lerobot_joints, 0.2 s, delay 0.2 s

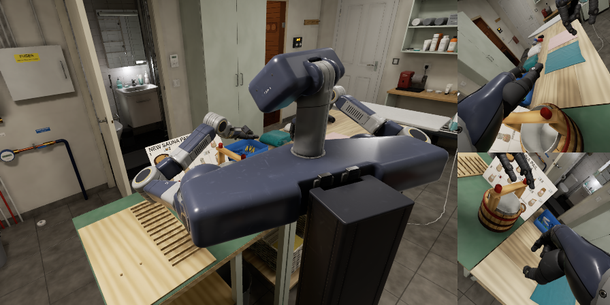R joints 70 93 -65 90 101 -79 -12, 501 -303 1193, 0 0 -100, 82 57 0, 19, tips 15 23 125, 15 71 126, 7 43 75, -10 40 66, -21 39 60. L joints 21 80 -64 88 68 -64 17, 551 -58 1171, 13 -24 -96, -66 70 -26, 32, tips 69 -93 81, 24 -137 103, 4 -142 113, -17 -124 115, -39 -92 104. Torso joints 647. Base. Camera -361 297 1645, 85 -27 -45, -32 -95 -4
{"right_j1.pos": 69.7, "right_j2.pos": 93.0, "right_j3.pos": -64.8, "right_j4.pos": 90.2, "right_j5.pos": 100.9, "right_j6.pos": -78.8, "right_j7.pos": -11.7, "right_grip.pos": 20, "right_thumb_x.pos": 14.9, "right_thumb_y.pos": 22.9, "right_thumb_z.pos": 124.7, "right_index_x.pos": 15.3, "right_index_y.pos": 71.1, "right_index_z.pos": 125.9, "right_middle_x.pos": 6.6, "right_middle_y.pos": 43.2, "right_middle_z.pos": 74.5, "right_ring_x.pos": -10.0, "right_ring_y.pos": 40.5, "right_ring_z.pos": 66.0, "right_little_x.pos": -21.4, "right_little_y.pos": 39.0, "right_little_z.pos": 59.7, "left_j1.pos": 20.5, "left_j2.pos": 80.5, "left_j3.pos": -63.9, "left_j4.pos": 87.8, "left_j5.pos": 67.8, "left_j6.pos": -63.8, "left_j7.pos": 16.8, "left_grip.pos": 33, "left_thumb_x.pos": 68.6, "left_thumb_y.pos": -92.7, "left_thumb_z.pos": 80.9, "left_index_x.pos": 23.8, "left_index_y.pos": -137.4, "left_index_z.pos": 102.9, "left_middle_x.pos": 3.7, "left_middle_y.pos": -142.2, "left_middle_z.pos": 112.5, "left_ring_x.pos": -17.1, "left_ring_y.pos": -123.5, "left_ring_z.pos": 114.7, "left_little_x.pos": -38.7, "left_little_y.pos": -91.8, "left_little_z.pos": 104.5, "t1.pos": 647.3, "forward.pos": 0.0, "left.pos": 0.0, "turn_left.pos": 0.0}

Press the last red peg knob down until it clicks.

{"right_j1.pos": 69.7, "right_j2.pos": 93.0, "right_j3.pos": -64.8, "right_j4.pos": 90.2, "right_j5.pos": 100.9, "right_j6.pos": -78.8, "right_j7.pos": -11.7, "right_grip.pos": 20, "right_thumb_x.pos": 15.1, "right_thumb_y.pos": 22.9, "right_thumb_z.pos": 124.7, "right_index_x.pos": 15.2, "right_index_y.pos": 71.1, "right_index_z.pos": 125.8, "right_middle_x.pos": 6.5, "right_middle_y.pos": 43.5, "right_middle_z.pos": 74.1, "right_ring_x.pos": -10.1, "right_ring_y.pos": 40.5, "right_ring_z.pos": 65.2, "right_little_x.pos": -21.5, "right_little_y.pos": 38.7, "right_little_z.pos": 59.2, "left_j1.pos": 20.5, "left_j2.pos": 80.5, "left_j3.pos": -63.9, "left_j4.pos": 87.8, "left_j5.pos": 67.8, "left_j6.pos": -63.8, "left_j7.pos": 16.8, "left_grip.pos": 0, "left_thumb_x.pos": 52.7, "left_thumb_y.pos": -81.6, "left_thumb_z.pos": 86.2, "left_index_x.pos": 17.1, "left_index_y.pos": -85.6, "left_index_z.pos": 126.9, "left_middle_x.pos": 3.8, "left_middle_y.pos": -83.1, "left_middle_z.pos": 118.3, "left_ring_x.pos": -14.9, "left_ring_y.pos": -95.7, "left_ring_z.pos": 115.2, "left_little_x.pos": -38.4, "left_little_y.pos": -95.0, "left_little_z.pos": 100.8, "t1.pos": 647.3, "forward.pos": -0.1, "left.pos": 0.1, "turn_left.pos": 0.0}
